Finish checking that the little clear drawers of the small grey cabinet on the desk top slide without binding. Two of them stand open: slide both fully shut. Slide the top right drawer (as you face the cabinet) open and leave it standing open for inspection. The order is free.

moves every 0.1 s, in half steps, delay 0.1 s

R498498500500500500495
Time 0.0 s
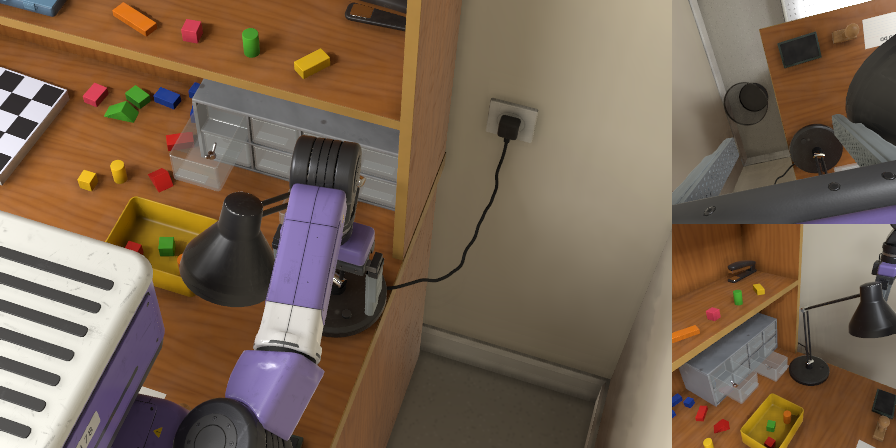C555 R497826451500600500406500533110e473780372

R506506499502502498500
R517518498509502496486
R531532497516504491500
R544546495521506488488
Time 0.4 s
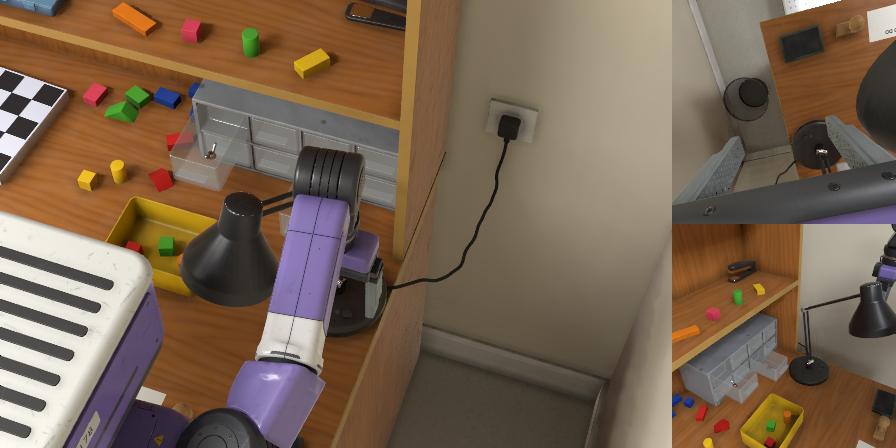C555 R501830451503600506406501535096e473785368

R554560495526508485500e488568444
R562570495529510482486e482576441
R564572496529510478500
R564574496528508475487
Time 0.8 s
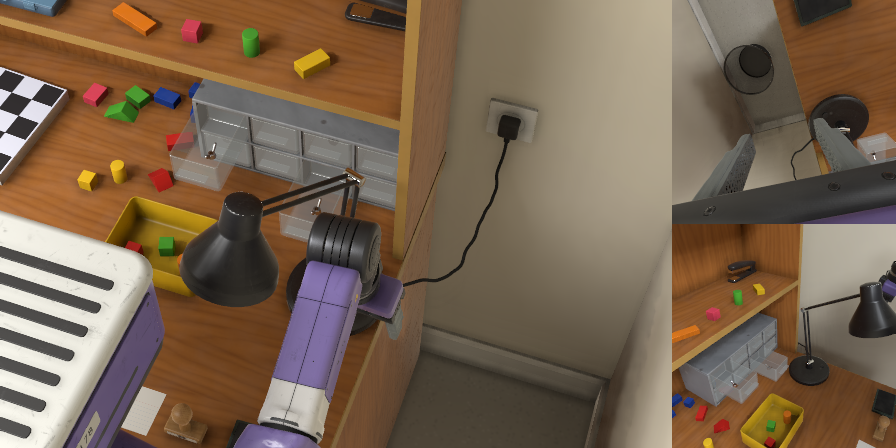C555 R514846450517595525409505542070e470802357

R562576499526508473500
R559576503523508470486e471594465
R553574503519508467500e468588470
R546570506516508465488e466588476
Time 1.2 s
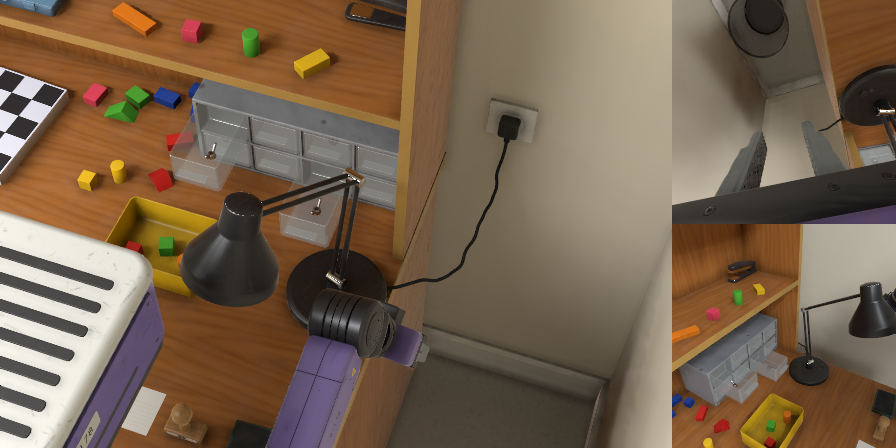C555 R527863450538584539414516548043e463822349

R537564510510506463500
R525556516506504462490
R514546519502502462500
R506538522496500462492
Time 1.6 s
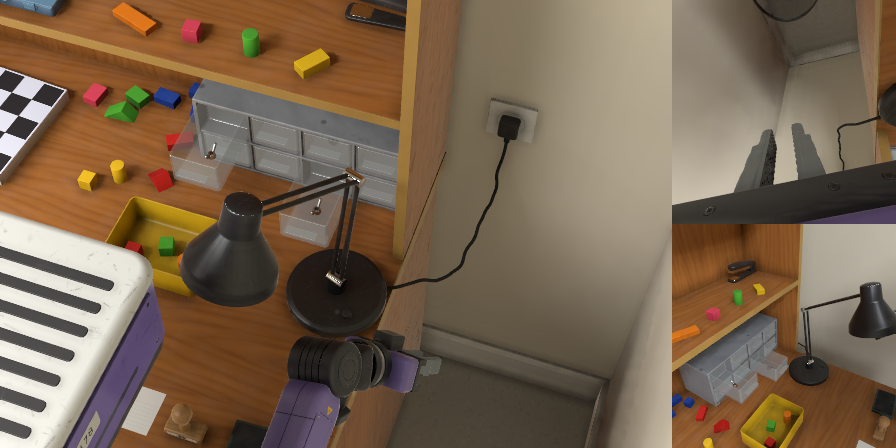C555 R534876453560568542422536552021e457841348

R494528525494498464500
R485518530492496463496
R477508532490494463500
R472502535489490465500
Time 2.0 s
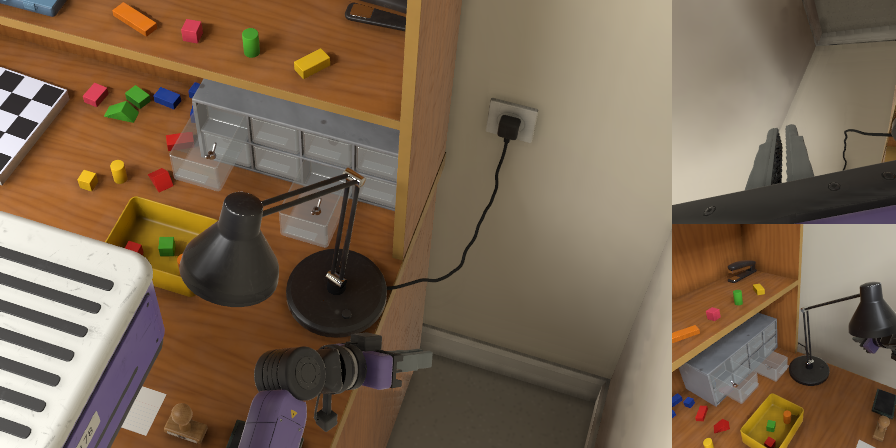C555 R531881459575552541434559546008e453855351

R465496537489486467500
R460492541490484469500e486524507
R456488542492480472500
R454488543491476474492
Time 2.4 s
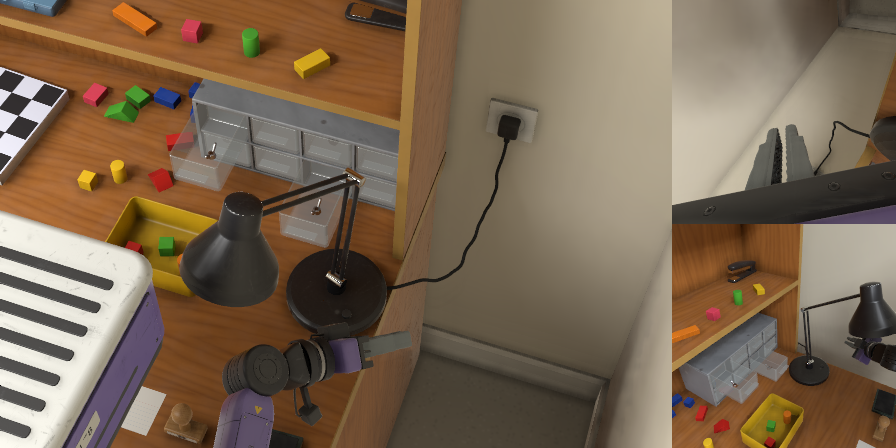C555 R523880468580537547445576534008e450861353

R449488546493474474500
R444488549495472476500
R440488550494470480500
R438490552494468482500
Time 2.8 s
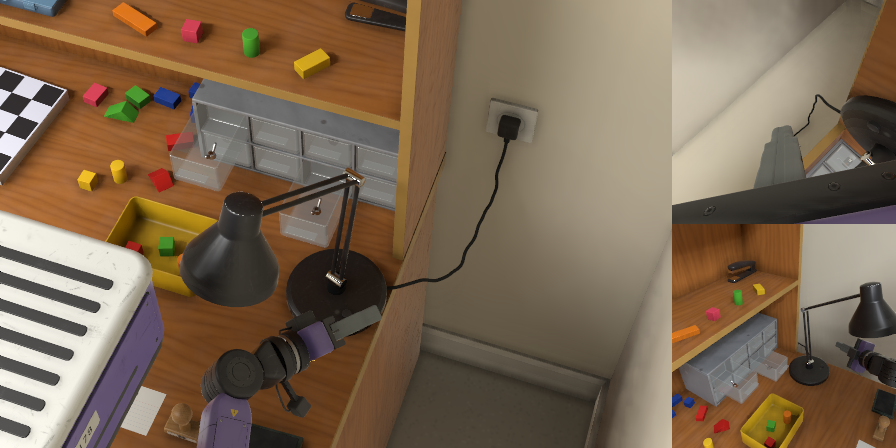C555 R511877479574526562454587519000e448862352

R433492555496466483500
R426494558498466483500
R419494560495466485500
R415496563495466485500
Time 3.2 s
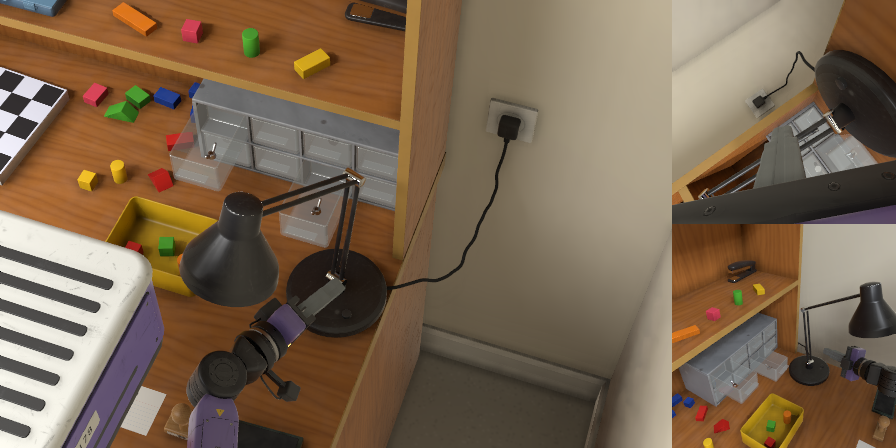C555 R495876492559520578462592505000e450860353

R411498562495468485500
R409498562495468485500
R406496564495470487500e542488540
R402498563495472487500
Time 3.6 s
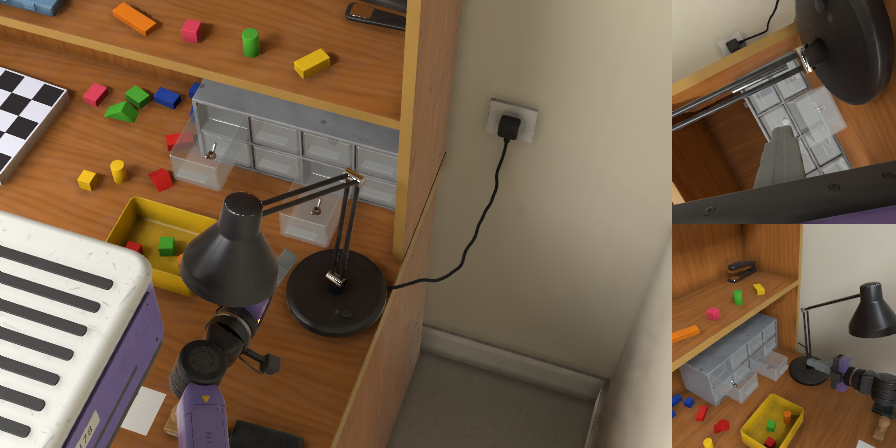C555 R475876506541518589473596493000e457860360

R403498561493474486500
R405498559492476488500
R403498559494478489500
R404498557495478487500
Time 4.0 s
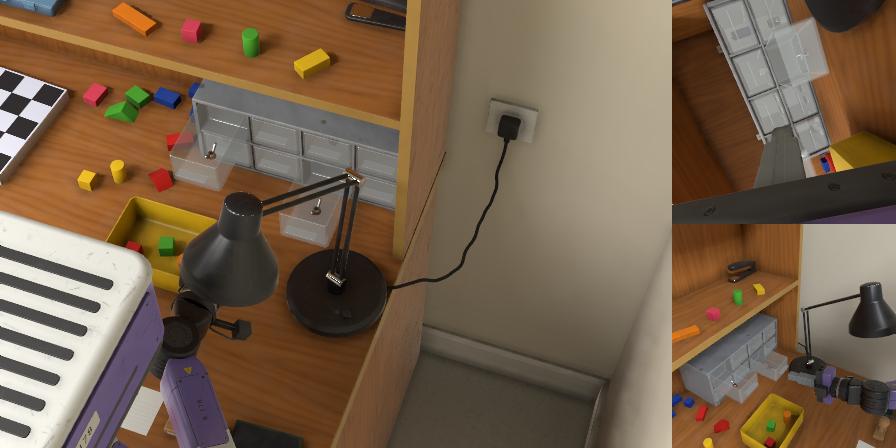C555 R453876519526519595485598485000e466860374

R411498552495480487500
R425498545496484491500
R439498534497490493500
R456496523497492493500
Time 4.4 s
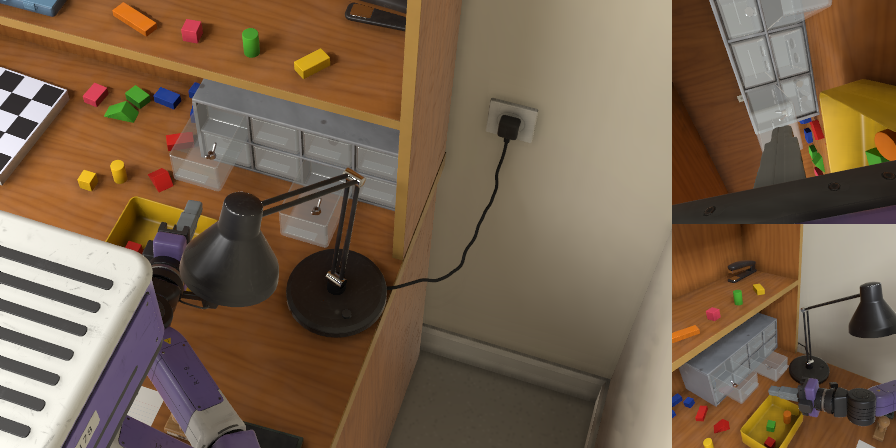C555 R436876529516520597495598480000e471861390

R474496515
R490498506
hold
hold
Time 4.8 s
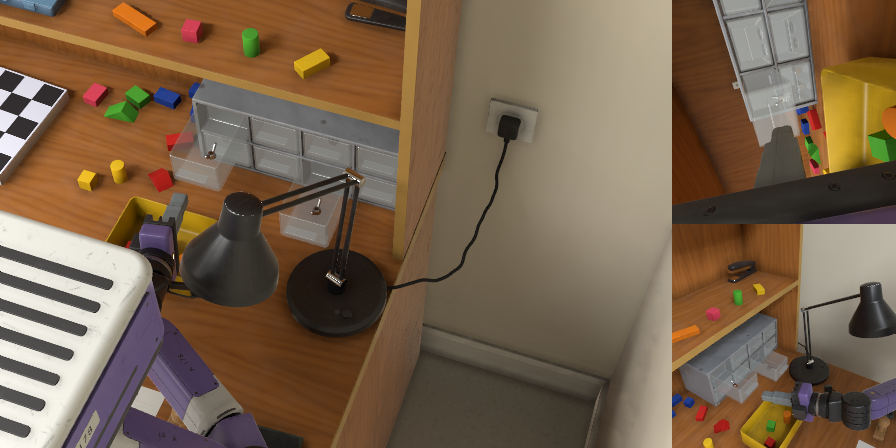C555 R433876531514521597497598479000e471861394

hold
hold
R498496498
hold
R500496500
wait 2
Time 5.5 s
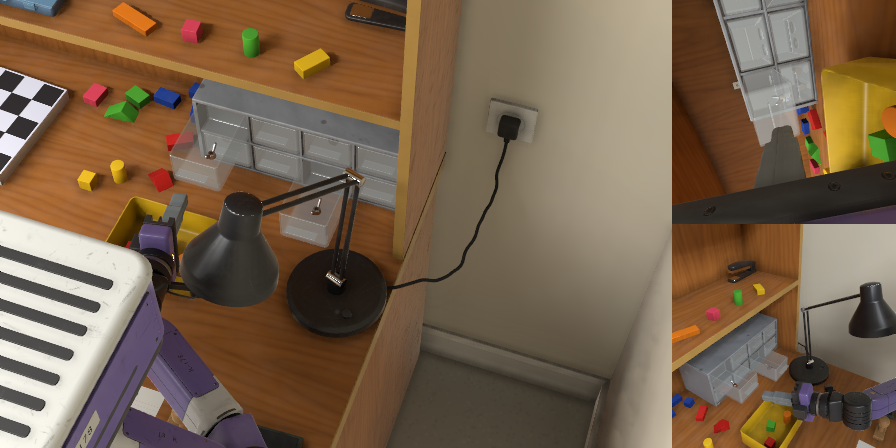C555 R433876531514521597497598479000e471861394

R500498502
R504494517
R509490533500498500500
R513492536
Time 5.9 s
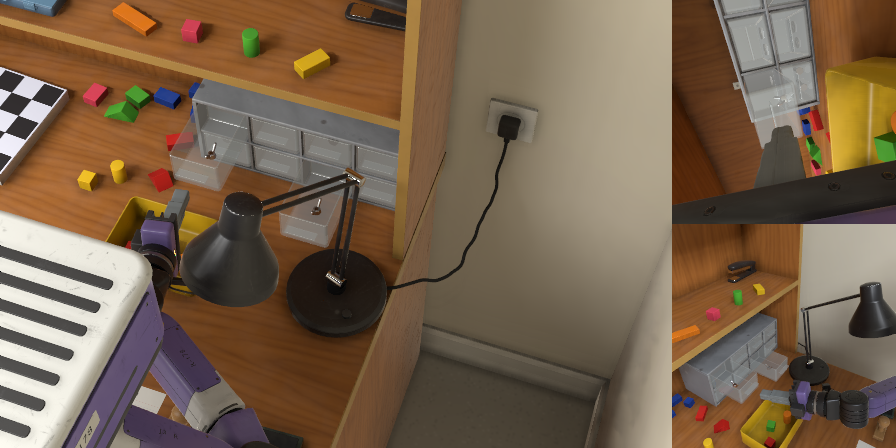C555 R434875534514521597497598479000e473860398

R513496534
R511496535
R512496537
R513498544
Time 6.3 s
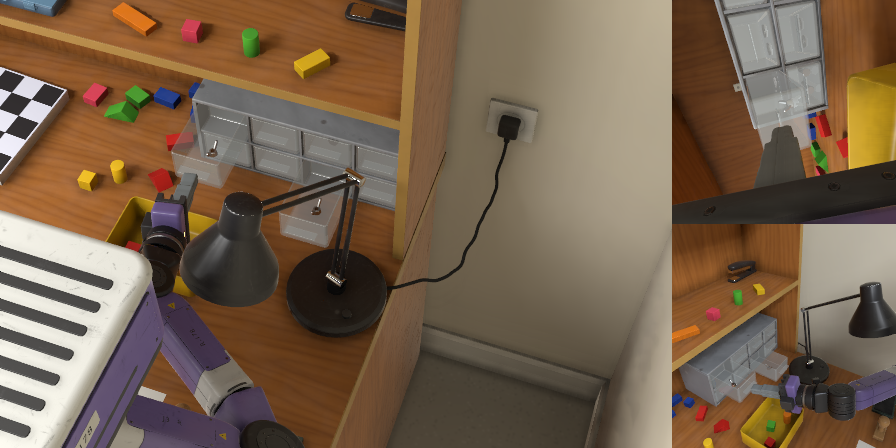C555 R437875543513521597497598479000e474859405

R516498550
R517498553
R518498551
R518498551
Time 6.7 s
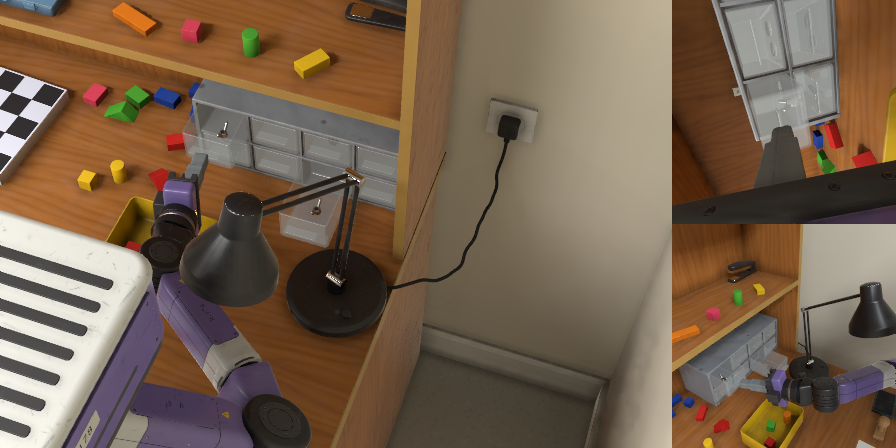C555 R441875554513521597497598479000e475858414

R516496550
R515496544
R513498536
R509498526
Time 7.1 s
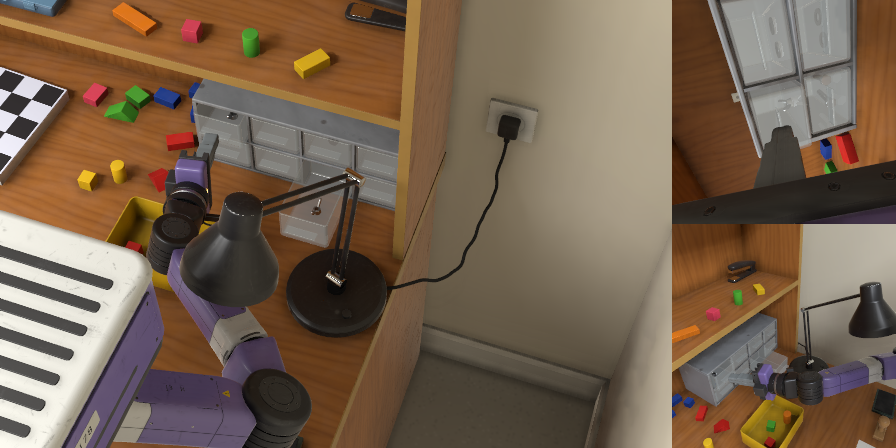C555 R445875564513521597497598479000e475856423

R506498518
R505498513
R504496511
hold
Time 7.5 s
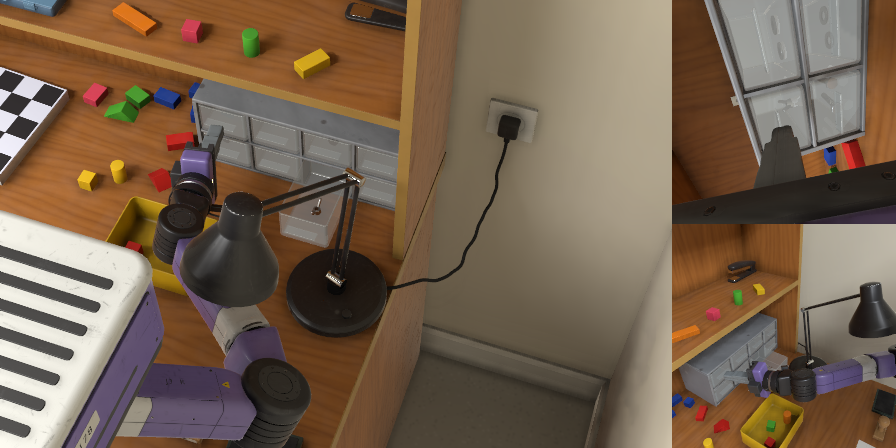C555 R446875568514521597497598479000e475856425

hold
hold
R507496479498502500500
R516496454496506501500e512488464
R534496428493514503500e514484444
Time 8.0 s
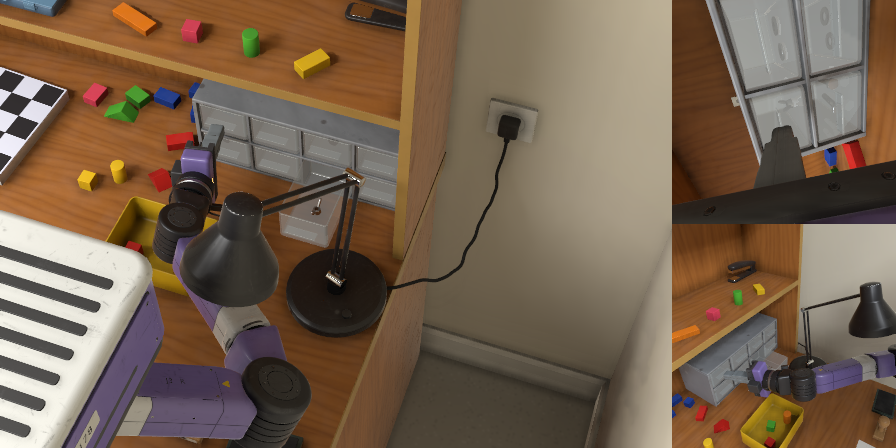C555 R447875565515522596497598478000e476854422

R546502412491522504500e512486435
R555508406487528505500e508490436
R559516406484532507500e502494443
R561522409484534507500e498498451
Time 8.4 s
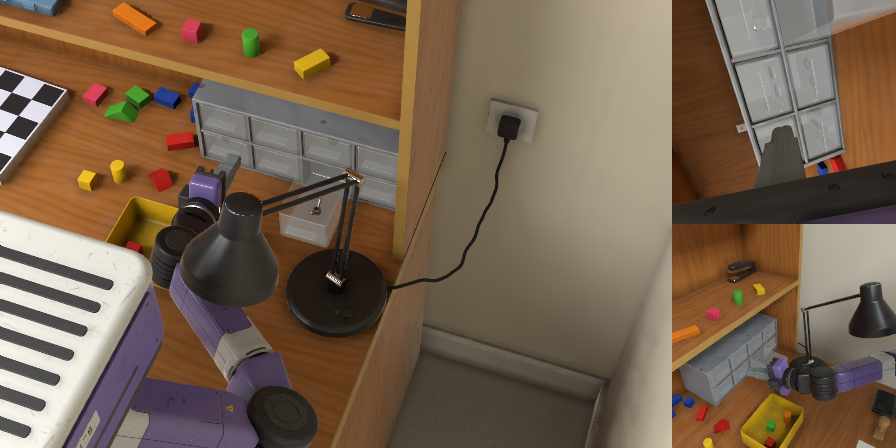C555 R458876546530530590489595472000e478852407

R560528411484534507500
R560536413484534507500
R559542417484532507500
R551548433487526505500
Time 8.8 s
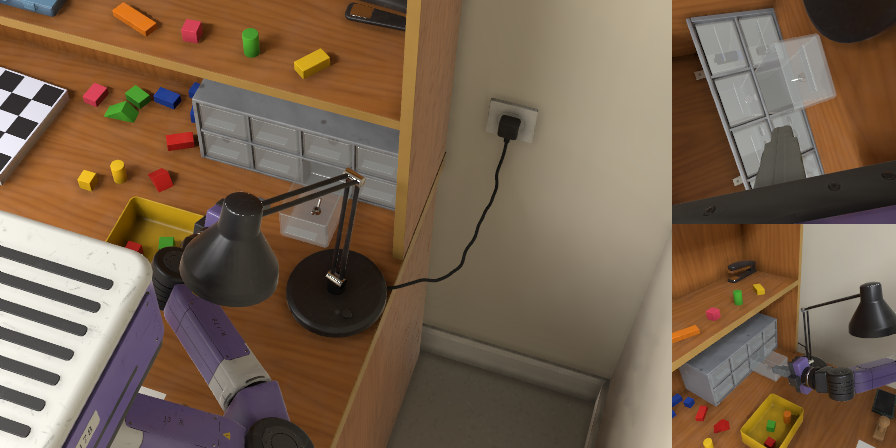C555 R471883526549542576476591465000e476853397

R541544454491518504500
R531536480495512503500
R524526503
R516514522498502500500
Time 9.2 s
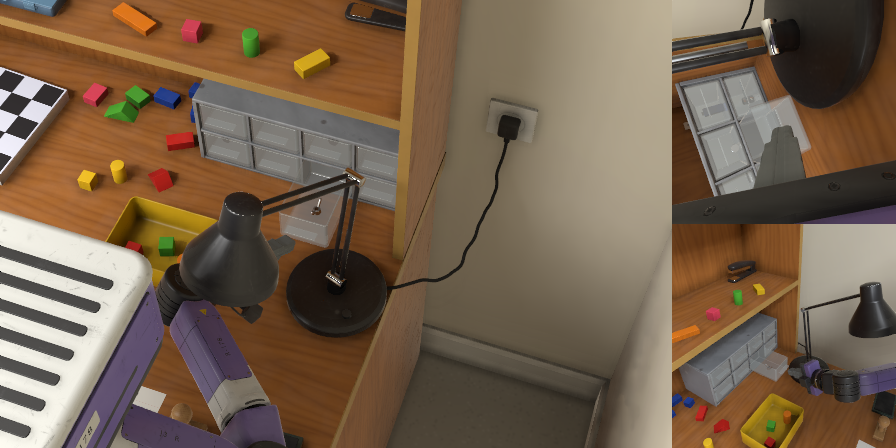C555 R479892518556548568469588464000e474856394

R514502530
R511498535
R512496537
R513498544e509492543
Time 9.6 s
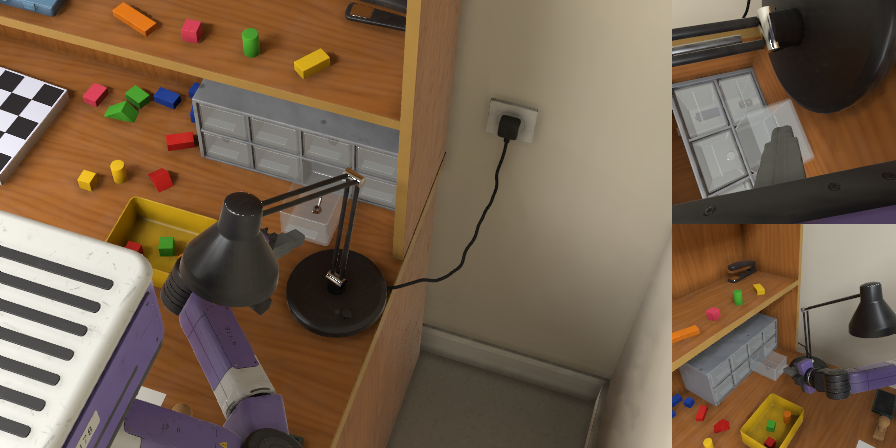C555 R483894525557548567469588463000e475856401

R516496550
R517496553
R518498551
R516498550
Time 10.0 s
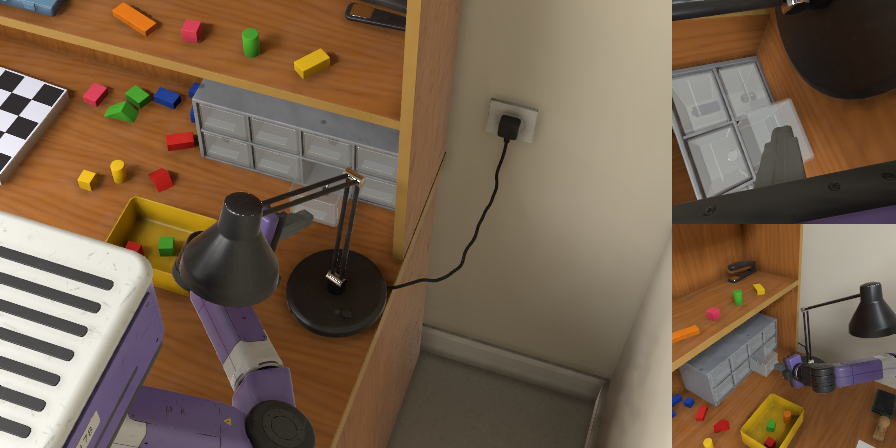C555 R487894536557548567469588463000e477855412

R516498550
R515496544
R512496537
R508496528
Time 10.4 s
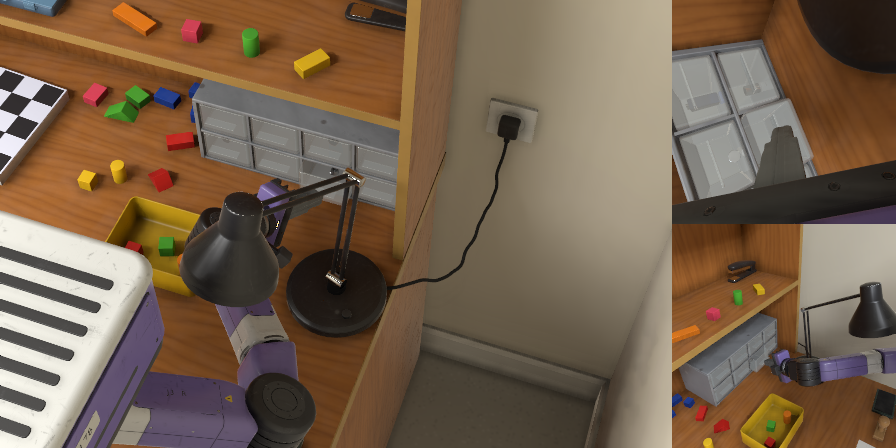C555 R490894547557548567469588463000e477854421

R504498519
R503498513
R502498511
R501496504
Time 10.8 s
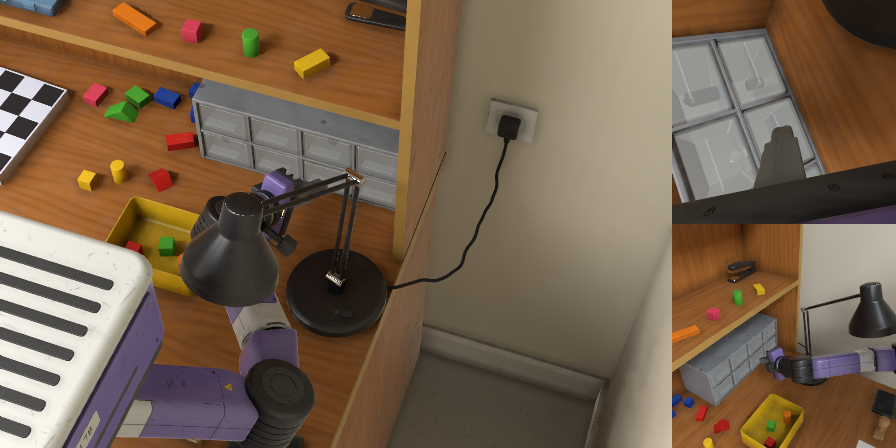C555 R491894551557548567469588463000e476854424

hold
hold
R501490486505506497500
R505482468508514492524e495514485
R516472454509522486500
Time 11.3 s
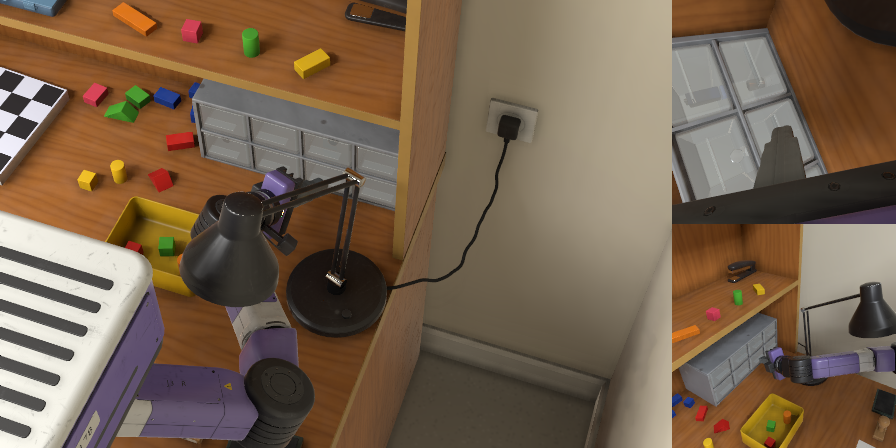C555 R492893549560546566470589466000e476855422

R529460451512528482500
R540452459514530481500
R547448473515530479500
R552450489515530479500
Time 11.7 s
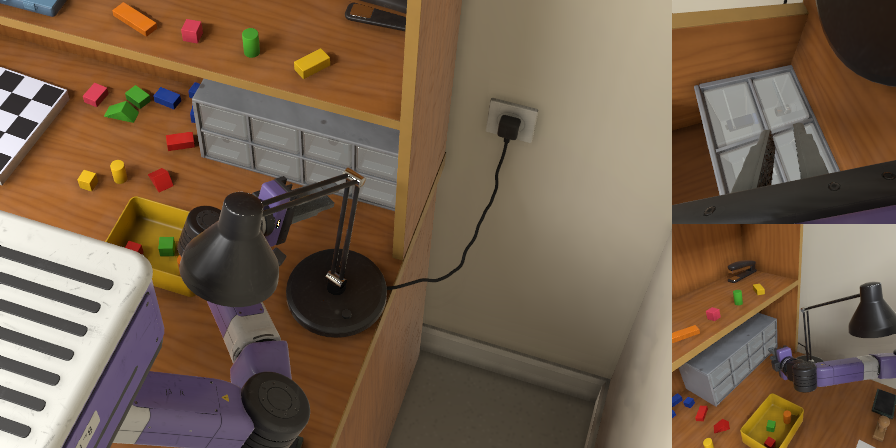C555 R499884540577531556476595480024e474859422

R549454498514530481500
R538464504512526484500
R527476510509520486500
R522488521
